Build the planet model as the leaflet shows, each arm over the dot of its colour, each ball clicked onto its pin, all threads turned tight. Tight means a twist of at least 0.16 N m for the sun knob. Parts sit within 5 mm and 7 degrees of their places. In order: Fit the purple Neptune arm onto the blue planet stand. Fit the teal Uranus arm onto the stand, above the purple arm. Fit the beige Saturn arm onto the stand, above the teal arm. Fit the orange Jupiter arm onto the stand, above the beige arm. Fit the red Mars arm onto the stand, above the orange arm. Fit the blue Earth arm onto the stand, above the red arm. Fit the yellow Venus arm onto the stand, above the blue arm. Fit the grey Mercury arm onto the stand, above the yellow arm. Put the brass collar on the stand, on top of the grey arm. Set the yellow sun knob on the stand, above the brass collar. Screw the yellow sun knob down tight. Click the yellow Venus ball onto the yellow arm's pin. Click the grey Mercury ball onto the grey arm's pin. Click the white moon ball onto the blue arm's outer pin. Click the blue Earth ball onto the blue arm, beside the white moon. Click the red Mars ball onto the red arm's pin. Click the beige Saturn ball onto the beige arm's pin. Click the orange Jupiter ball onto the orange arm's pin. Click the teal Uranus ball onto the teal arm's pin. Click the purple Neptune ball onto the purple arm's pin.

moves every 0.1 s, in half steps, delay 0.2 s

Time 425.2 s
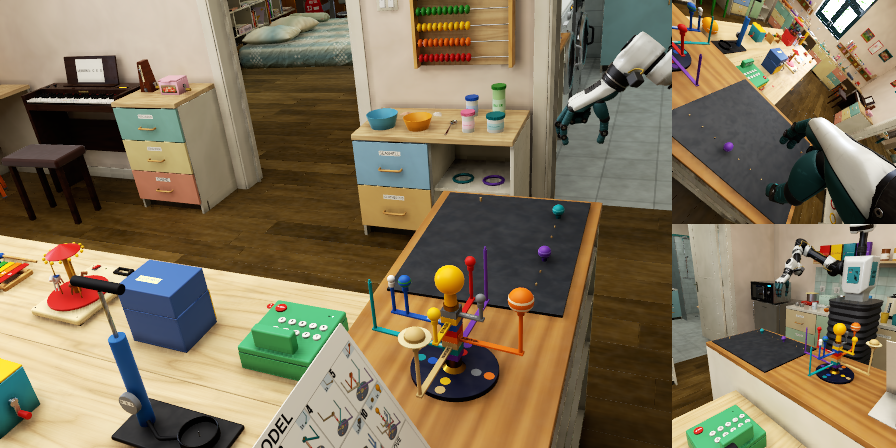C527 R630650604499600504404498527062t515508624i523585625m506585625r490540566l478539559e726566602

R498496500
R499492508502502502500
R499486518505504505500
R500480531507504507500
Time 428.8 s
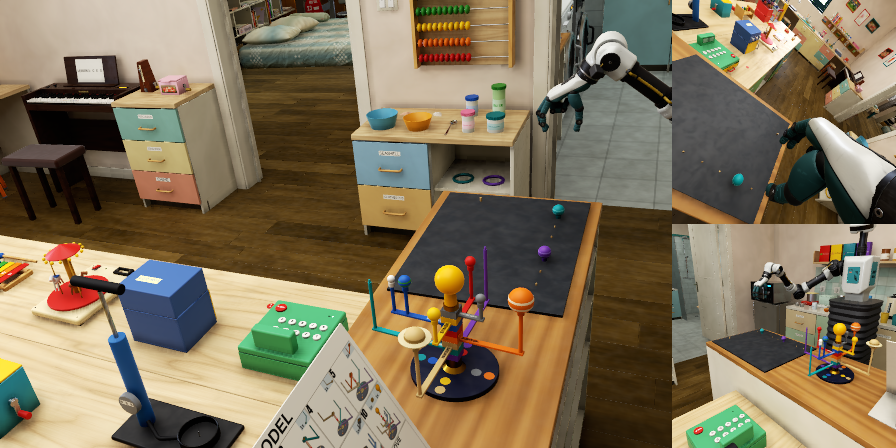C527 R630657645500600500410500543062t515508624i523585625m506585625r490540566l478539559e707652598

hold
R503494496
hold
R502494498
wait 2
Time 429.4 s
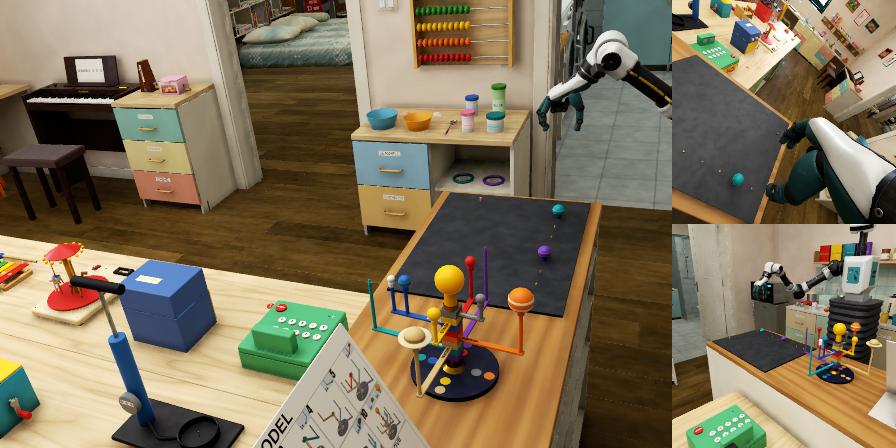C527 R630656645500600500410500543062t515508624i523585625m506585625r490540566l478539559e708652598

hold
R501506496t500505500i500495500m500495500
R501520496
R500544498i500495500m500495500
R500566498t500503500i500498500m500498500
R501592496t501512499i500494500m500494499r500501498l501500499
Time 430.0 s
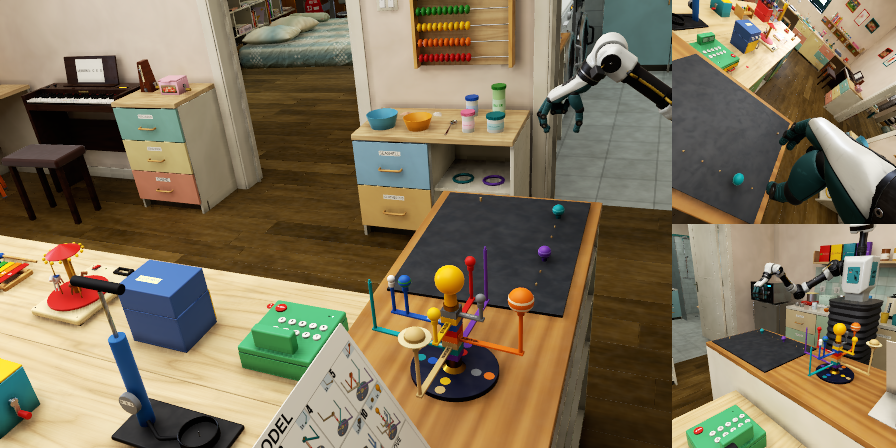C527 R630658645500600500410500543055t515512625i523581625m506582625r490540566l478539559e709652598

R501606496502500500500t500503500i500498500m500498500r500501500l501500500
R500614498t500498500i500501500m500501500l500500501
R500612498r500500501
R501604496
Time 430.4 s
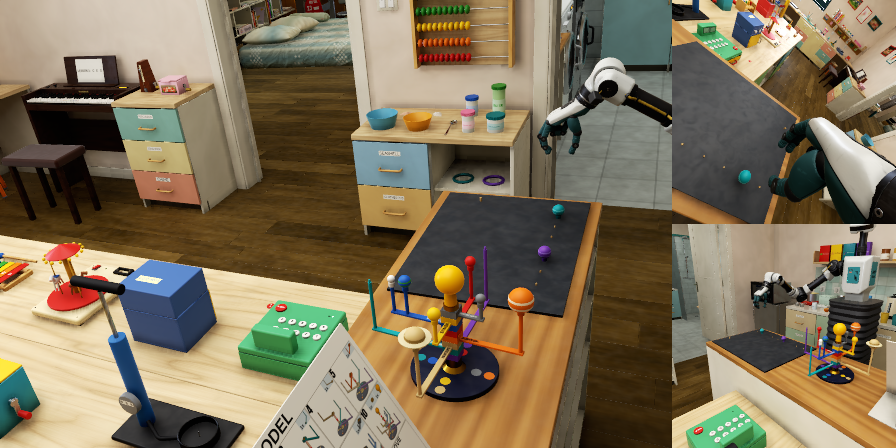C527 R630676645500600500410500543042t515520624i523577625m506577625r490540565l479539559e713659593

R501594496t500499500
R500576498
R500562498
R501540496
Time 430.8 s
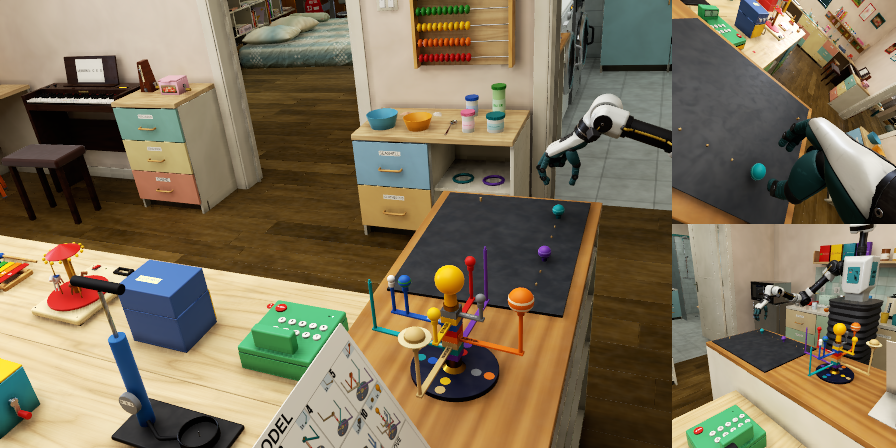C527 R630700645500600500410500543050t515514624i523579625m506580625r490541566l478539560e713667585

R501522496
R500508498
hold
hold
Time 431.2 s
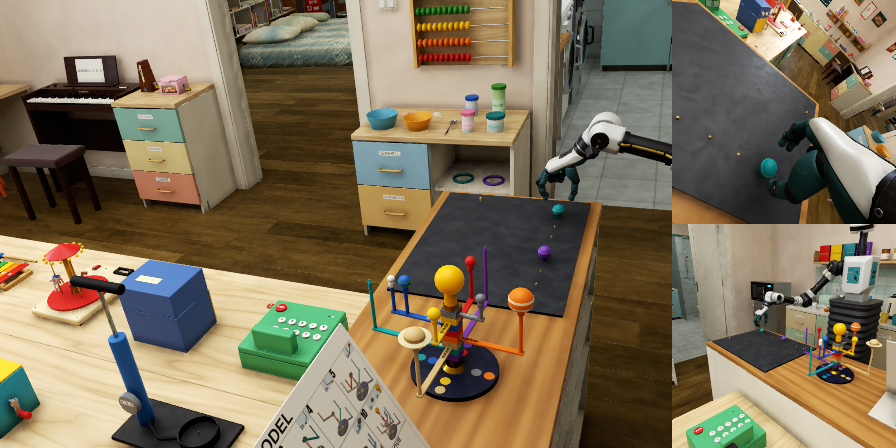C527 R630708645500600500410500543050t515514624i523579625m506580625r490541566l478539560e713669583

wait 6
R500496498
hold
hold
R500506498t500505500i500495500m500495500
R500518498
R500530498t500505500i500495500
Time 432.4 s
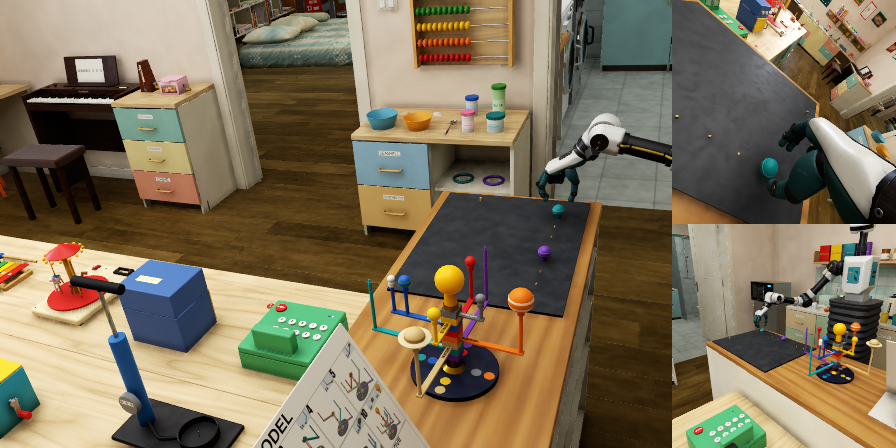C527 R630708645500600500410500543050t515514624i523579625m506580625r490541566l478539560e713669583

R502534498t500504500i500495500m500495500
R502526498t500504500i500495500
R501516496t500504500i500495500m500496500
R500506498t500504500i500495500m500496500
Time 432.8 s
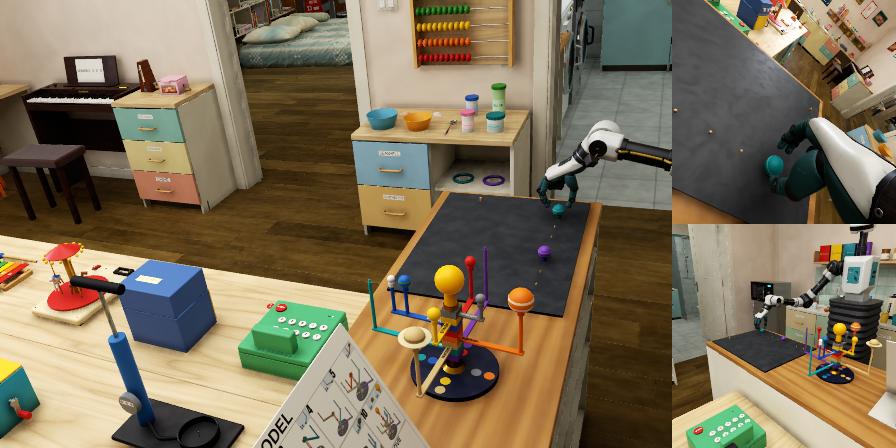C527 R630715645500600500410500543037t515520624i523572625m506573625r490541566l478539560e711670581

Rt500504500i500495500m500496500
R500496498t500505500i500495500m500496500
Rt500505500i500495500m500496500
Rt500499500i500499500m500496501
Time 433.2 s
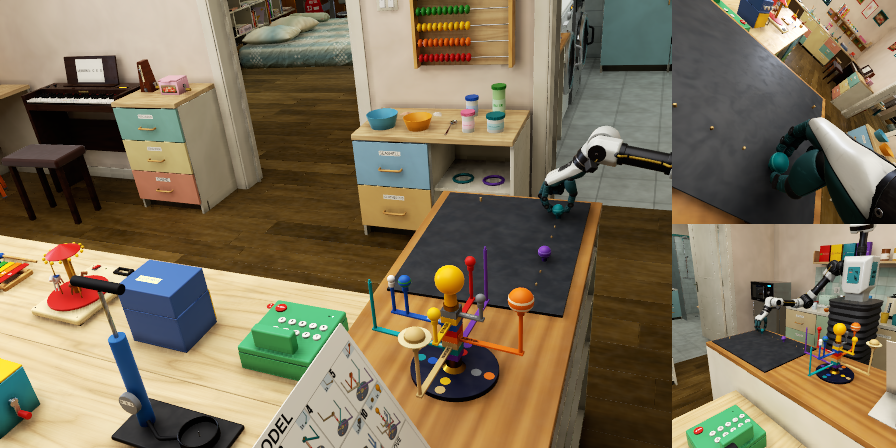C527 R630717645500600500410500543028t515524625i523567626m506569625r490541566l478539560e711671581

Rt500503499i500498499m501500500
Rt501516496i499492498m500495498r500500499l500500499
Rt503529491i498487496m499490495r500500497l501500497
Rt504535486i497482494m499485493
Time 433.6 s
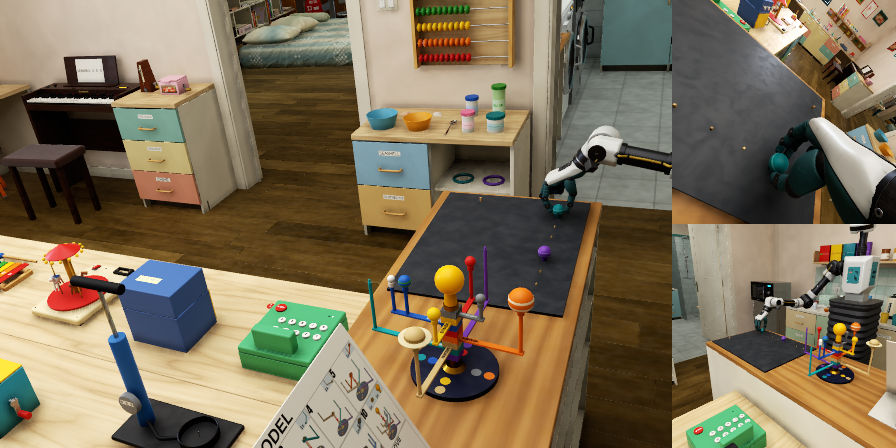C527 R630717645500600500410500543026t515524625i524565626m507566626r490541566l478539560e711671581

R500484498r500500497l501501497
R500466498i498481493m499484493r500500497l501500498
R500436498t504533487m499484493l500500498
R500410498i497481493r500500497l500500498
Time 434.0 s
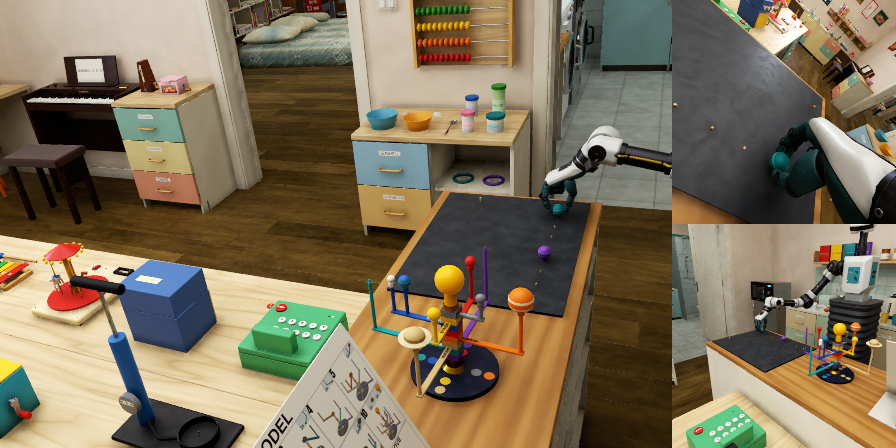C527 R630716645500600500410500543022t515528624i523565626m506566625r490540563l479540557e711671581

R500384498
R500372498r499500497l500501498
R500368500
R500378500
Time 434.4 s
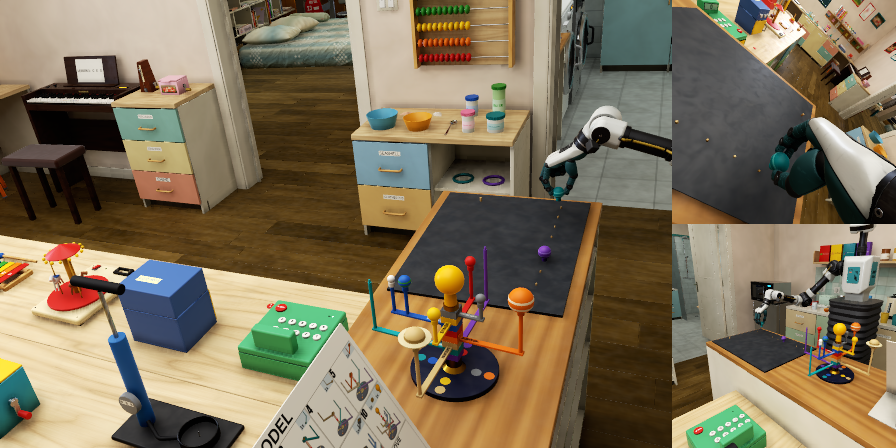C527 R630700645500600501410499543022t514528624i524564625m506566625r491540560l479540554e714667586

R500394500498500500500r500501498l500501498
R500416500
R500444500
R500464498t505533487r500502499
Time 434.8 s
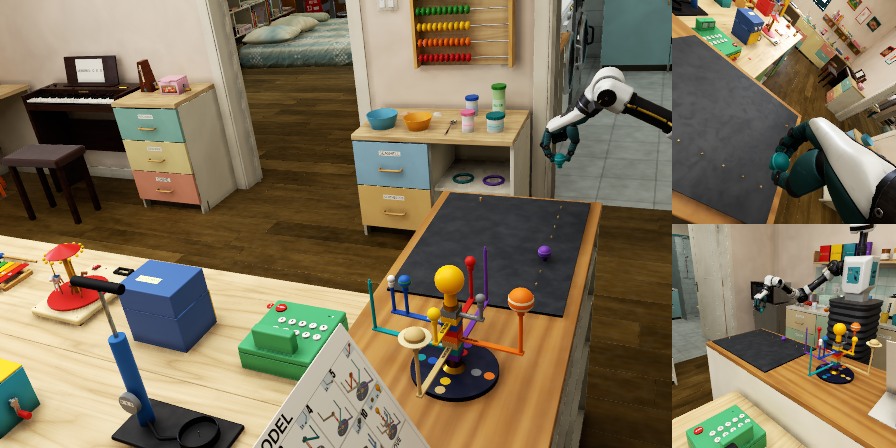C527 R630676646500600500410499543022t514528624i524565625m506566625r490540558l478541552e713659593

R501482496
R500490498
hold
hold
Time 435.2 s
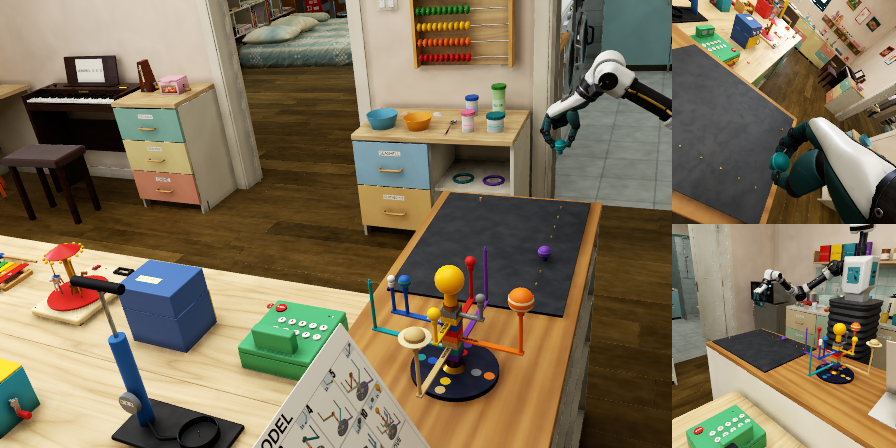C527 R630668646500600500410500543022t514528624i524565625m506566625r490542556l478542551e711656596

hold
R501496496
hold
B503503506
B507509517
B513515530
B518521541
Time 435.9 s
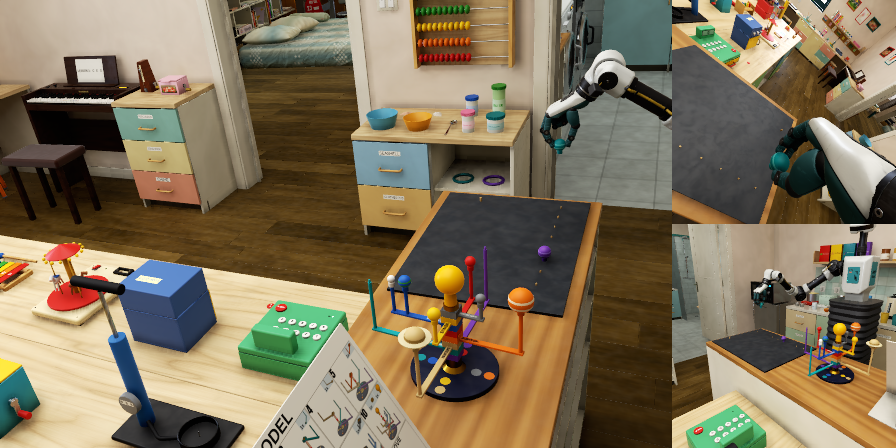C527 R628668645499600500409500542022t514528624i524565625m506566625r490543556l478542551e707656595

B522528553
B524533562
R472496475503500496500 B528536568
B531539573
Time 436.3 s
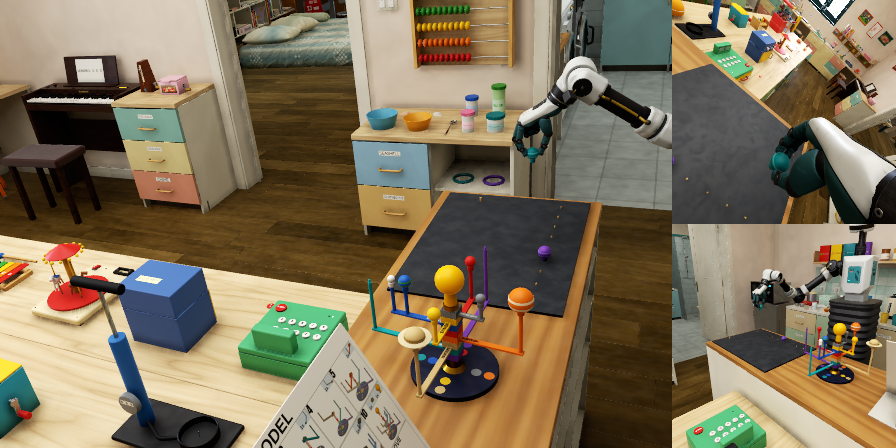C527 R605668634499600499405499532022t514528624i524565625m506566625r490543556l478542551e685657589

R491504494 B531540576
B531540578
R503504505 B530539577
B529537572
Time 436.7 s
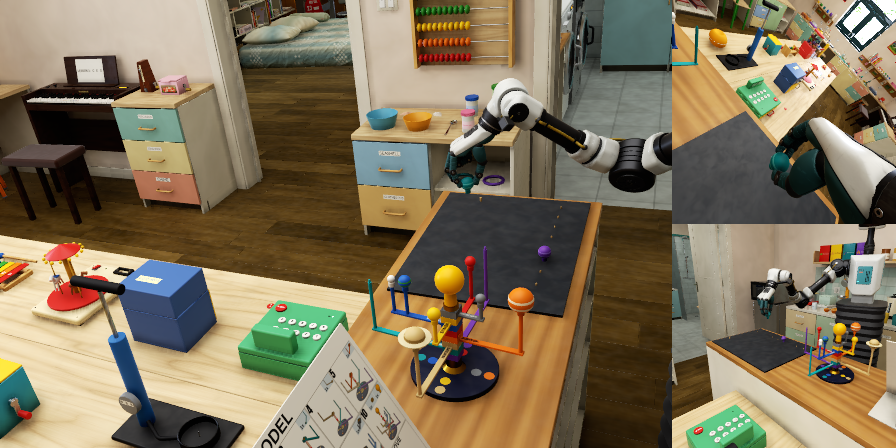C527 R555667595500600500401500511022t514528624i524565625m506566625r490543556l478542551e643658571

B527535568
B525531561
B521526552
B517521541
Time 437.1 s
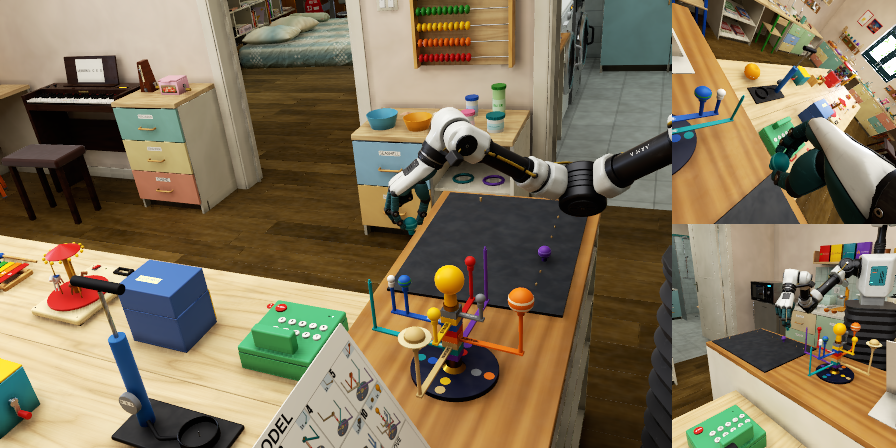C527 R518667552500600500401500489022t514528624i524565625m506566625r490543556l478542551e609658548

B512515529
B507508517
hold
hold
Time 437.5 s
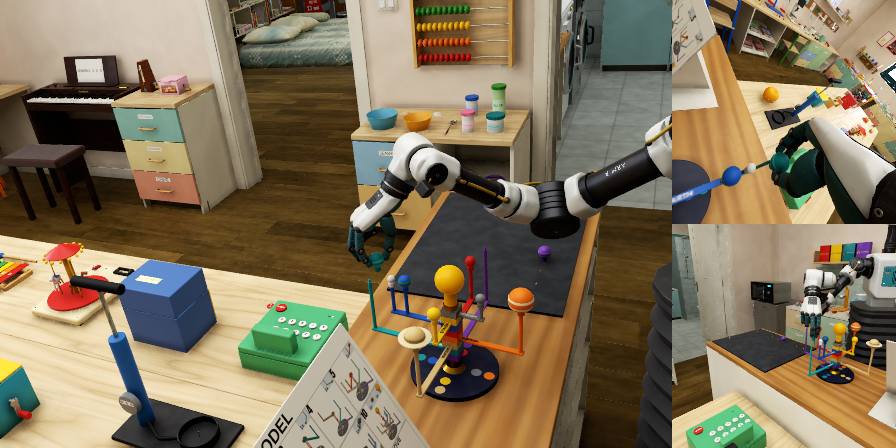C527 R500667522500600500403501476022t514528624i524565625m506566625r490543556l478542551e592657530

hold
hold
hold
hold
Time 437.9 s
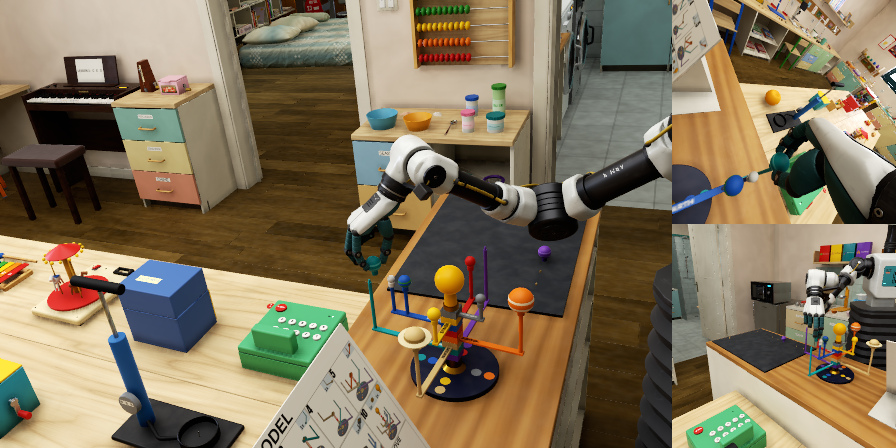C527 R499667521500600500403500475022t514528624i524565625m506566625r490543556l478542551e590658529

hold
hold
R496504497
hold
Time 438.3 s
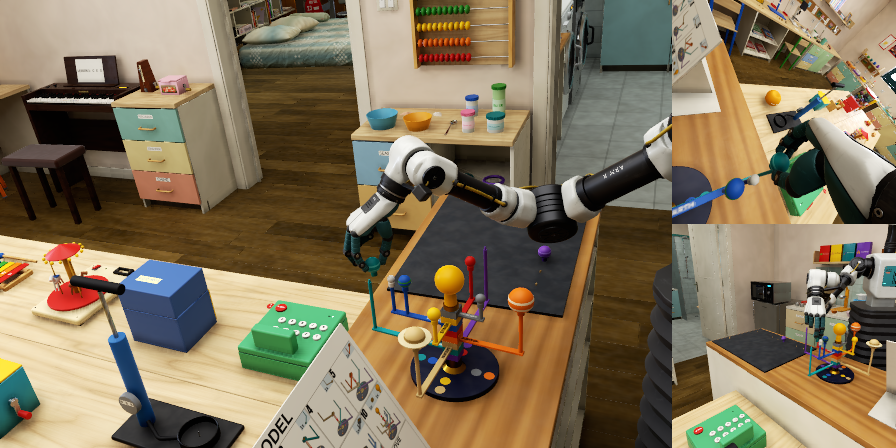C527 R499667519500600500403500475022t514528624i524565625m506566625r490543556l478542551e590658528

hold
R486498499
R477496506
R472502509
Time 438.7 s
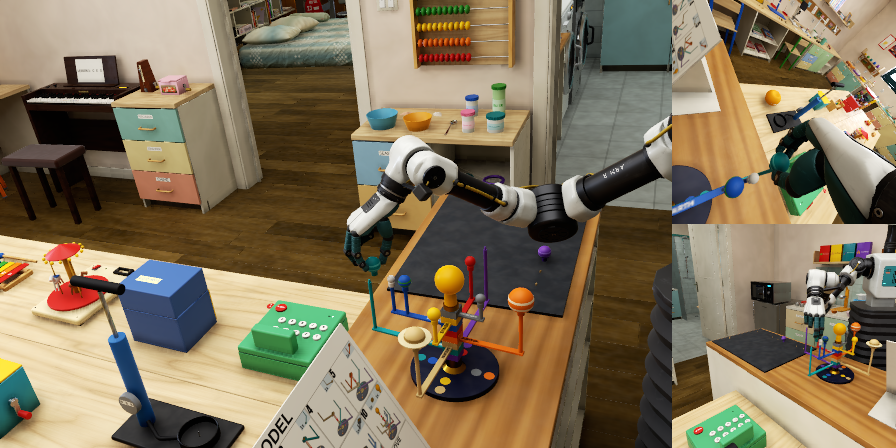C527 R499667520500600500403500475022t514528624i524565625m506566625r490543556l478542551e590658528

R477510506
R486510501
R494506499
hold
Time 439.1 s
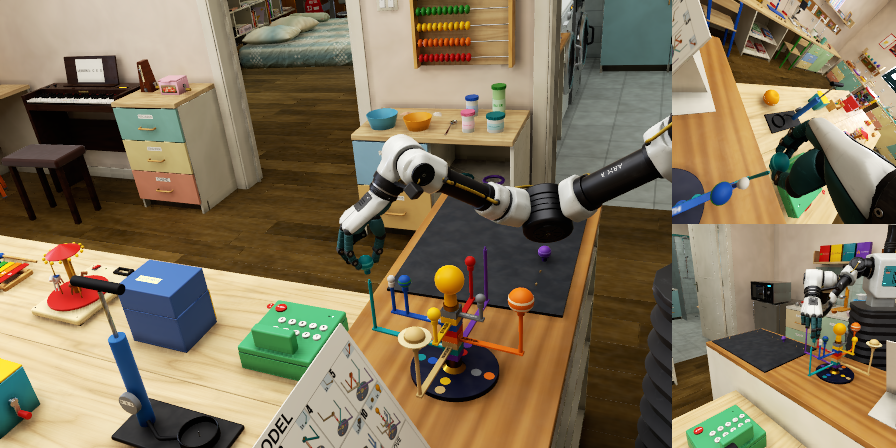C527 R495667522500600500403500475022t514528624i524565625m506566625r490543556l478542551e587656526

Rt506533486m500483492
hold
hold
hold
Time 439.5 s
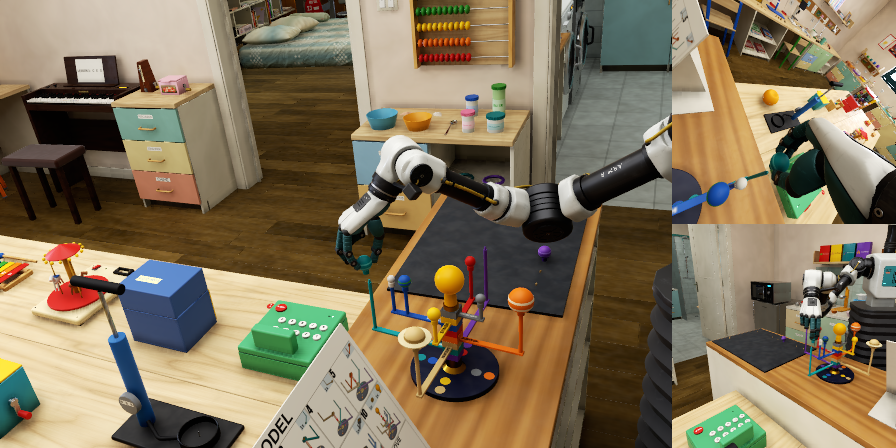C527 R495668523500600500403500475022t515528624i524565625m507565625r490543556l478542551e587656526

R493506493
R491508492
R491508492
R493506493
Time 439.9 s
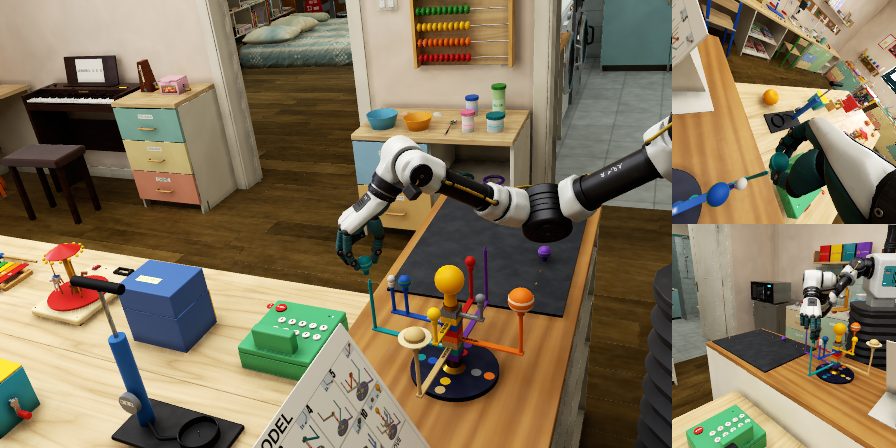C527 R494668522500600500403500475022t516528624i524565625m507565625r490543556l478542551e587656526

hold
hold
hold
hold
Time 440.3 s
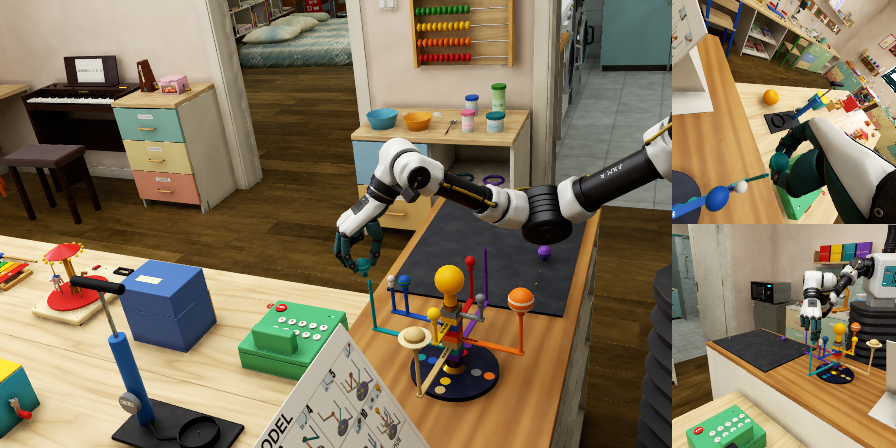C527 R494669522500600500403500475022t516528624i524565625m507565625r490543556l478542551e586657525

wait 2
R500506500500500502500
R503510505499500504500
R507514507499500506500
R507516507499500506500
R504520503
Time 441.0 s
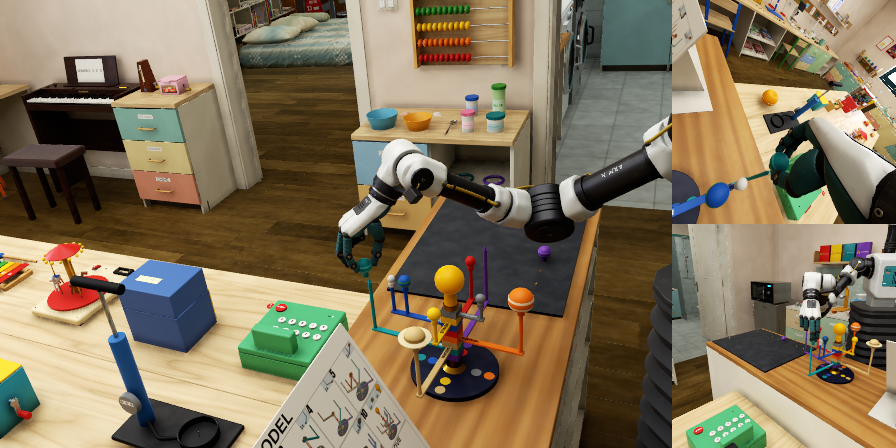C527 R495670523498600500403498476022t516528624i524565625m507565625r490543556l478542551e588657527

R498522498
R497522493
R497518493
hold
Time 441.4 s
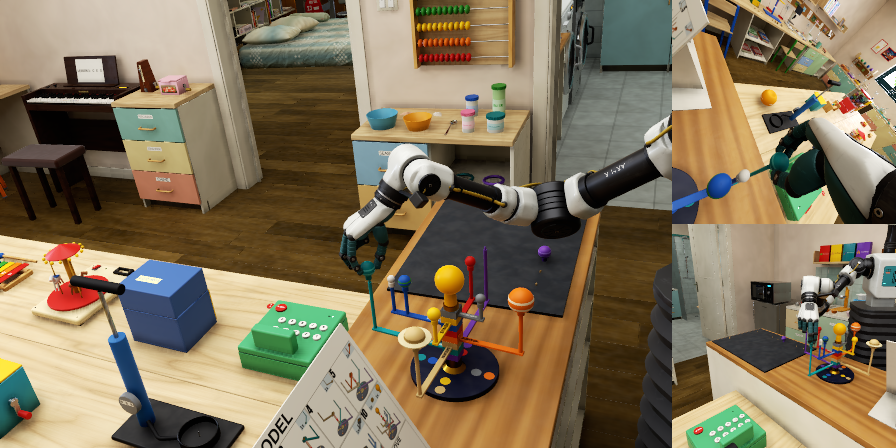C527 R496673525496600499403496476022t516528624i524565625m507565625r490543556l478542551e592658531

hold
hold
R492510497498500498500
R488518498497500493500
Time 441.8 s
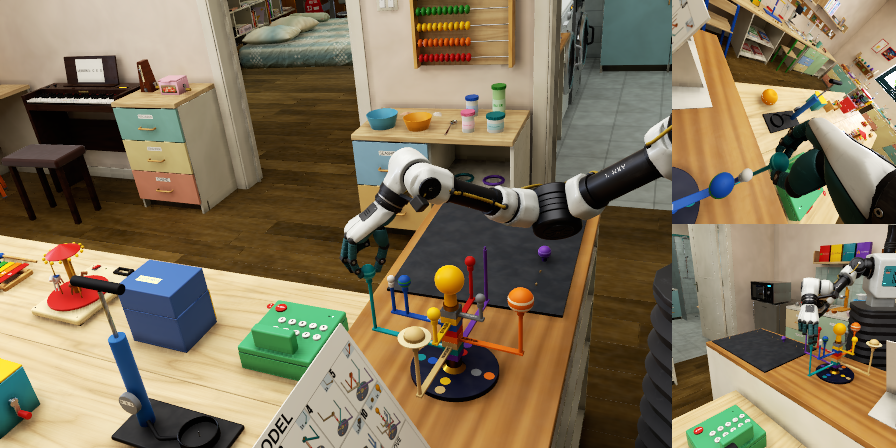C527 R496674524496600499403496476022t516528624i524565625m507565625r490543556l478542551e593658531

R488522500497500493500
R490524498499500494500
R492526499499500496500
R494528499499498496500
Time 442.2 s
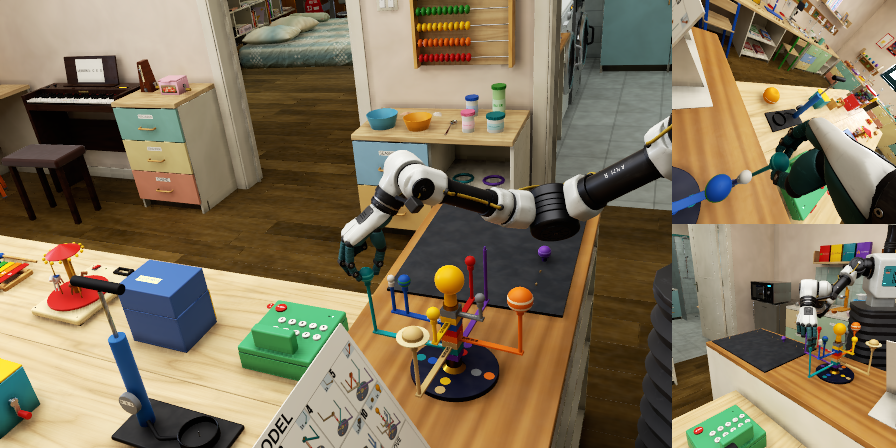C527 R495677525499600497403498476022t516528624i524565625m507565625r490543556l478542551e591658529

R494530499497498495500
R494532497
R494532497499500496500
hold
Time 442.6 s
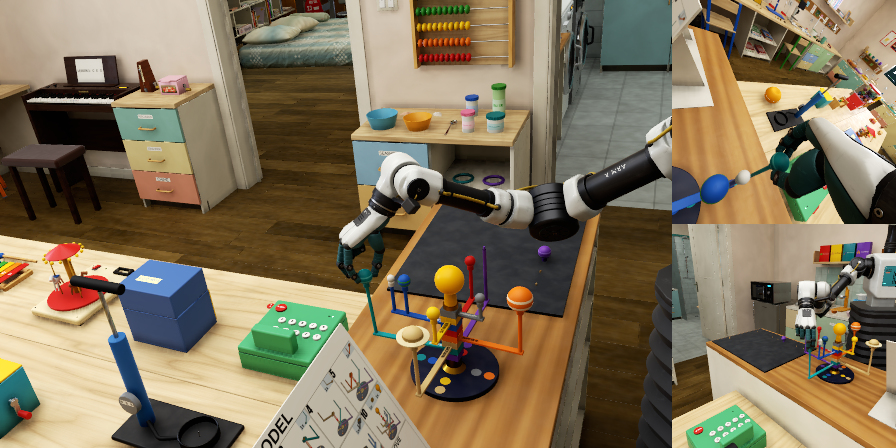C527 R494678526500600495403499475022t516527624i524564625m507565624r490543556l478542551e590657528

R499528496501500496500t503534486m498486494
R499524496
R503508492502500500500
R508492491505500505500
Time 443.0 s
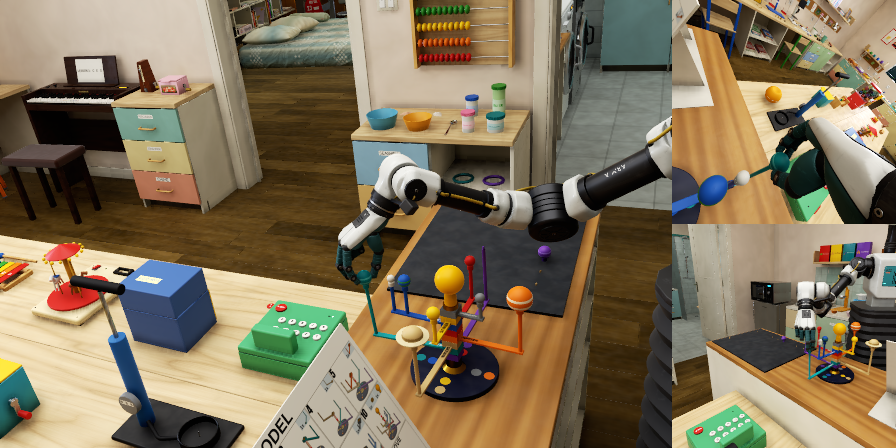C527 R493679526501600495403500476022t515527624i524564625m506565624r490543556l478542551e589657527

R510484490507500507500
R510482488507500507500
R506486489
hold
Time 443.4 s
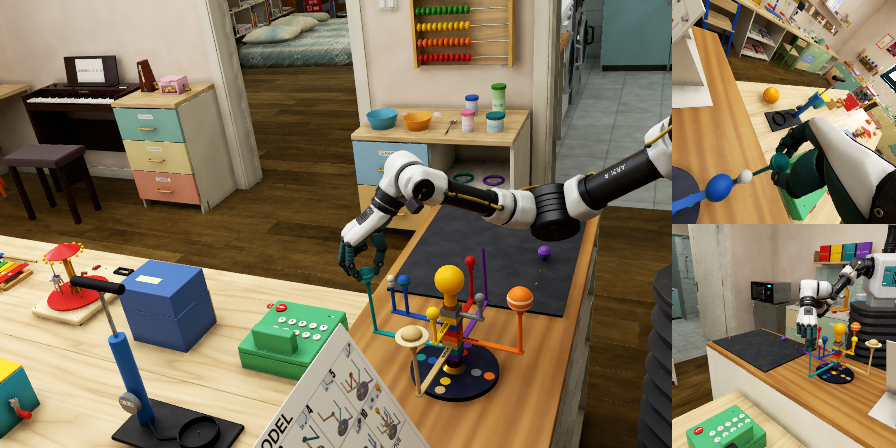C527 R495676525497600498403497476022t515527624i523564625m505565624r490543556l478542551e592658530

R497498493
hold
hold
hold
Rt502521494i499489497m500491497
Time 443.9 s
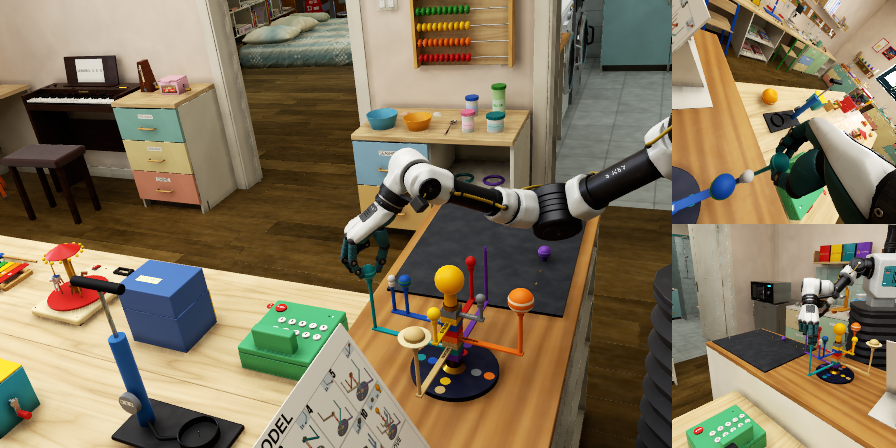C527 R496674524496600499403496476022t515527624i523564625m505565624r490543556l478542551e593659530

R496500497t500504499i500498499m500498499
R496498497t500498500i500502500m500502500
Rt500497500i499504500m500504500
R495498493t500493499i500508500m500508500r500499501l500499501
R495498493t500487500i500514500m500513501r500497503l501498503
R495494493t500490500i500511500m501510501r500498506l501498505
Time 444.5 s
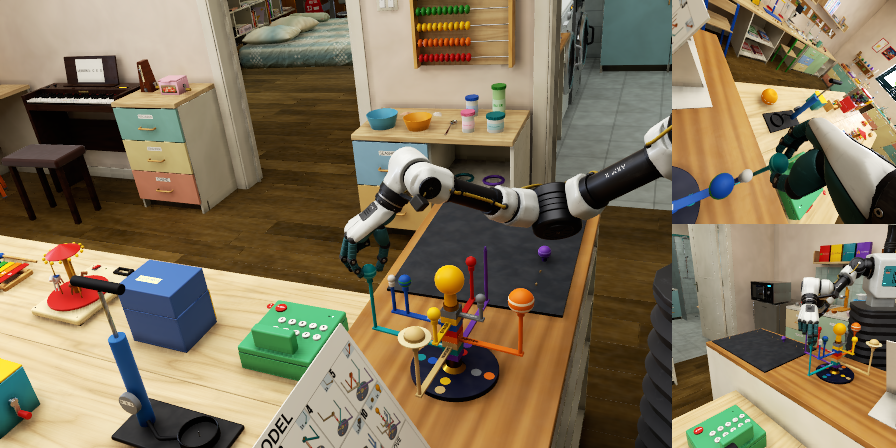C527 R496674525496600499403496476029t515524624i523567625m505568624r490543556l478542551e593658531

R497482495t500495500i500506500r500499504
R497462495r500500503
R499446494t500501500r500500502l500500502
R504442491500498498500r500500502
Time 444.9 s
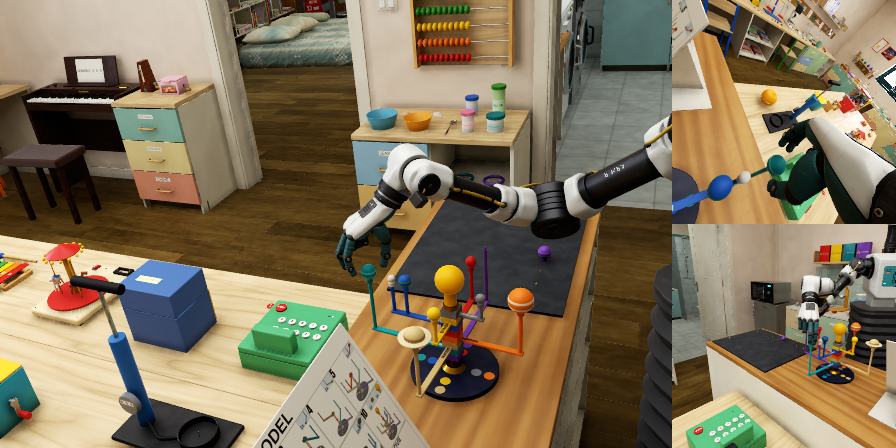C527 R496671524496600499403496476051t515513624i524579625m506579625r490540561l479539556e592657531

R508450487501498496500r500500502l500500502
R508466487501500494500r500500502l500500502
R506482487r500500502
Rr500500502
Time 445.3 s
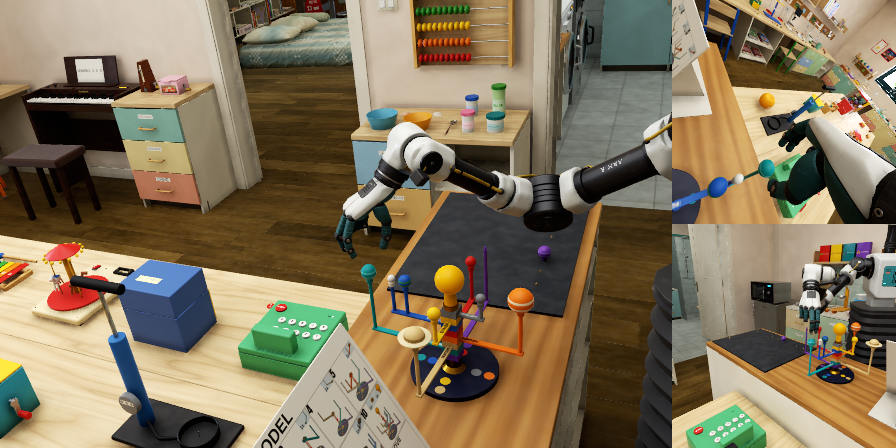C527 R497660524497600499403497476050t515514624i524579625m506579625r490540563l479539558e589653532

R497502493502498498500
hold
hold
hold
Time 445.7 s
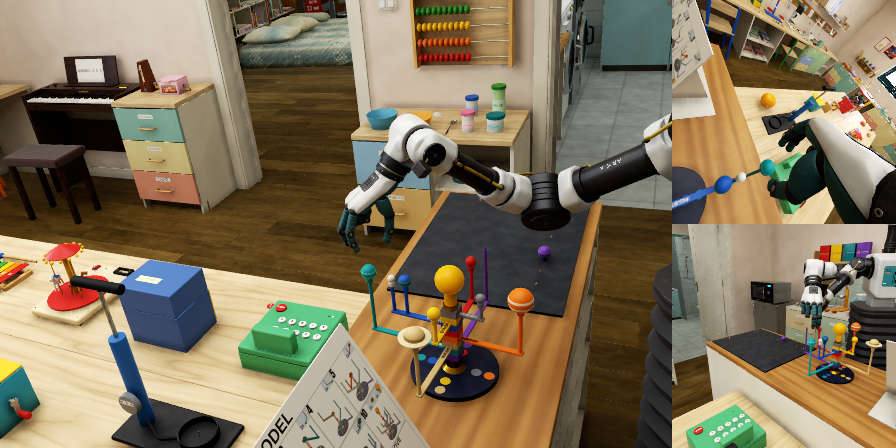C527 R499657523499600500403499475050t515514624i524579625m506579625r490540566l478539559e587653531

B499501494
B496502482
B493503469
R501500496500500500500 B490504458
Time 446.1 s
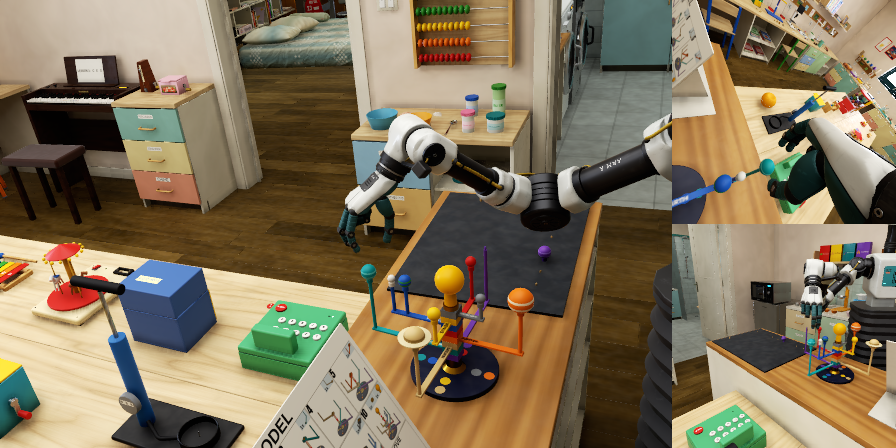C527 R499658524499600500403499476050t515514624i524579625m506579625r490540566l478539559e588653531

B488505448
B486506438
B485507431
B483508426
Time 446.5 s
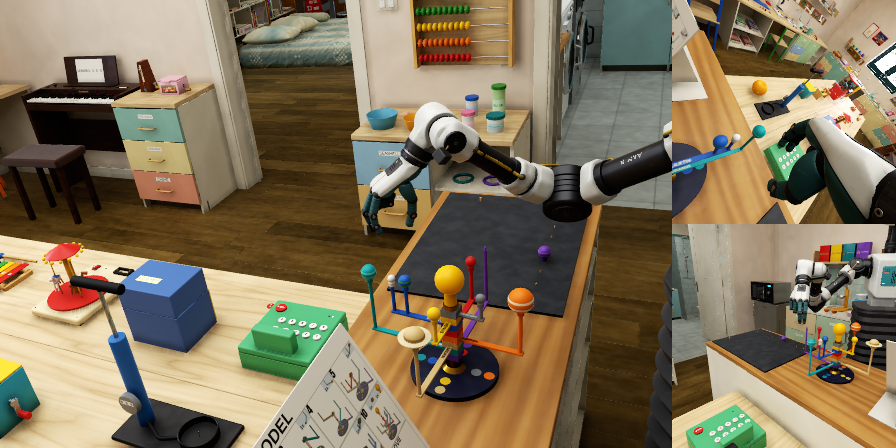C527 R515657541499600500401499488050t515514624i524579625m506579625r490540566l478539559e604653539

B483509424
B483509423
B483508425
B483508428
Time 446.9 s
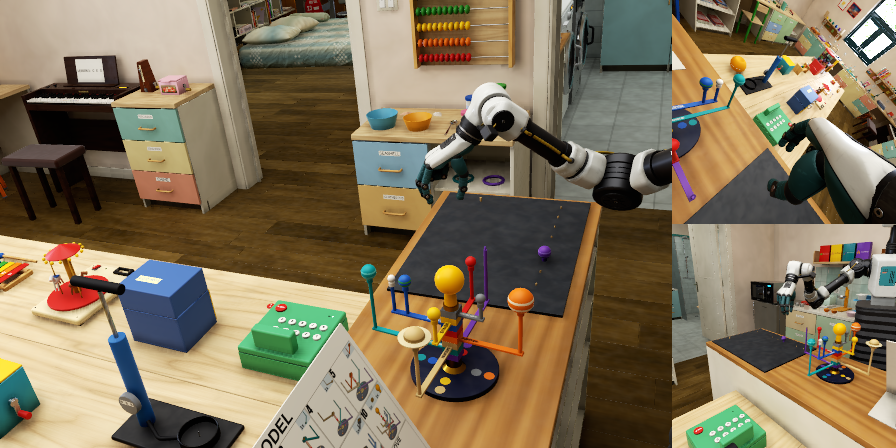C527 R547657567499600500400499510050t515514624i524579625m506579625r490540566l478539559e633653545

B485507434
B487506442
B490507449
B493507461
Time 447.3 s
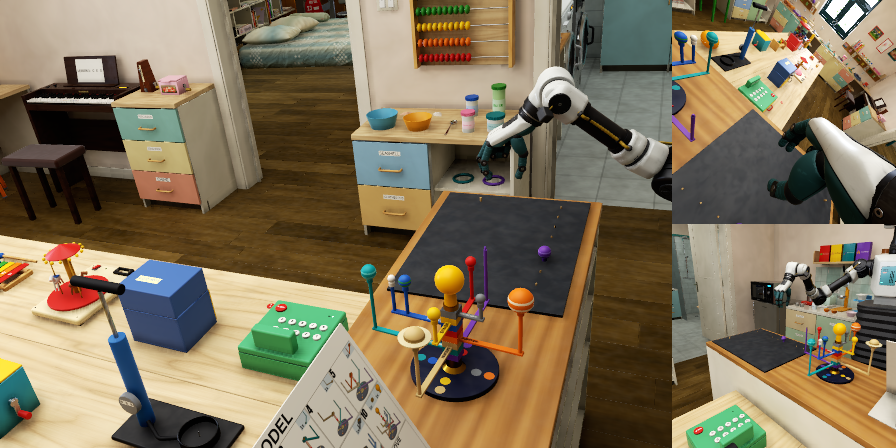C527 R582657585499600500405499530050t515514624i524579625m506579625r490540566l478539559e662653546

B495505474
R517490485 B497501488
hold
hold
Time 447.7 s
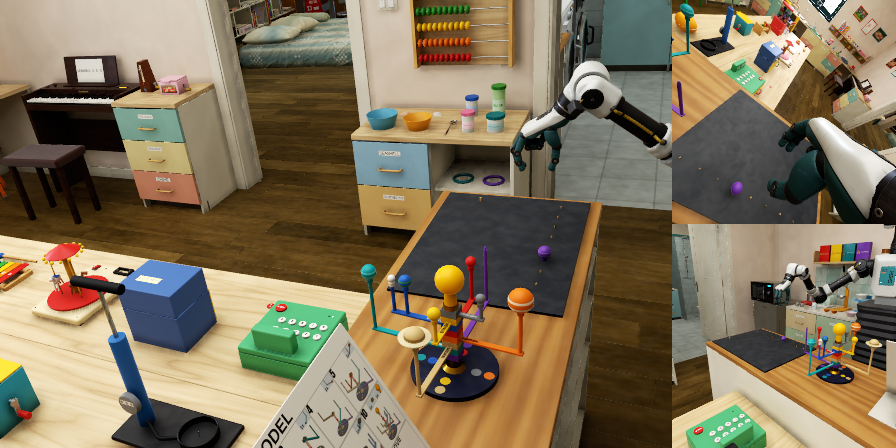C527 R602658592500600500409499542050t515514624i524579625m506579625r490540566l478539559e684651544

R497506504
hold
hold
hold
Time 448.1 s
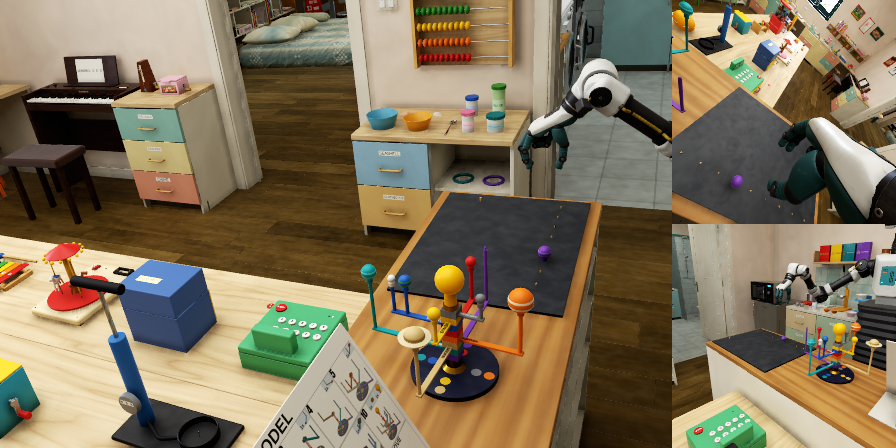C527 R604658593500600500409500542050t515514624i524579625m506579625r490540566l478539559e685651544

hold
hold
hold
hold
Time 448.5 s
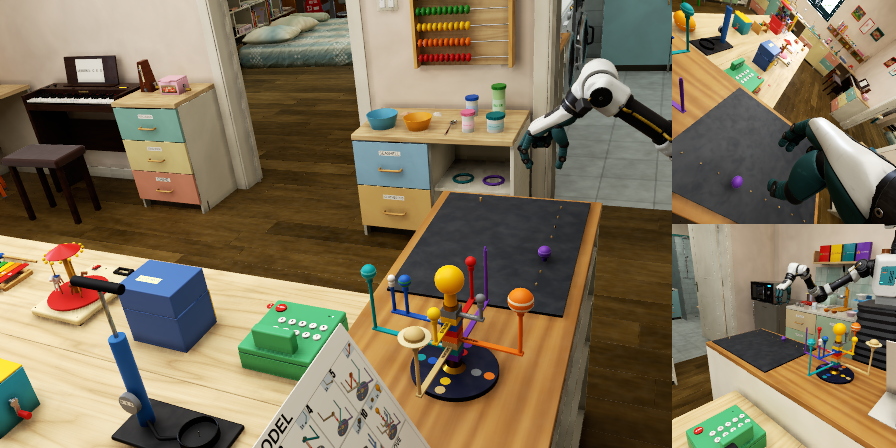C527 R604658592499600500409499542050t515514624i524579625m506579625r490540566l478539559e686651545

R503510494
R505522493
R507546493
R507566495500502500500
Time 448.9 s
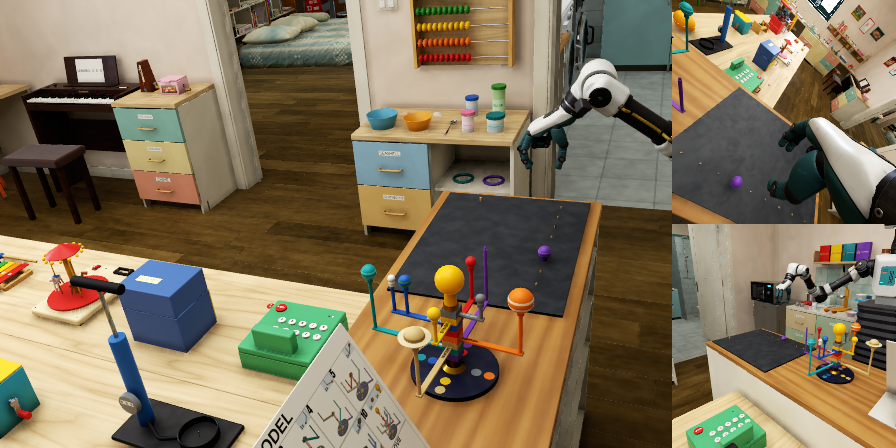C527 R604658593499600500409499542050t515514624i524579625m506579625r490540566l478539559e686651545

R507590495
R507606495
R507614495
R505614495
